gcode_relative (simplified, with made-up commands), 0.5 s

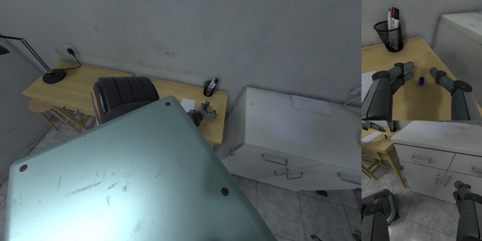R 497 -328 147, 37 70 -61, 90 -44 4, 126, tips 0 -75 146, 12 74 147, -12 74 147. L 484 376 68, 81 27 -52, 32 -95 0, 32, tips 0 25 146, 12 -24 146, -12 -24 146. Camera 85 57 741, 25 44 -86, 87 -50 0

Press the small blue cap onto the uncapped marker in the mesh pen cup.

T2 G91 G1 X-0.5 Y-3.2 Z-37.9 A0.0 B0.0 C0.0 S31.8
